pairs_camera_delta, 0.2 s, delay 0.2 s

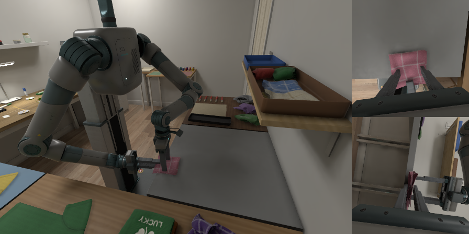R -91 246 878, 99 3 -10, -2 -88 -47, 20. L -50 237 858, 6 89 45, -15 46 -88, 70. Camera 1377, -5 -89 -46

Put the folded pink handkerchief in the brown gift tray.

R: position x=-3 y=-3 z=-1 rotation rx=+0.1 ry=+0.0 rz=+0.1 grip=-12 | L: position x=-1 y=+2 z=+2 rotation rx=+0.3 ry=-0.1 rz=+0.2
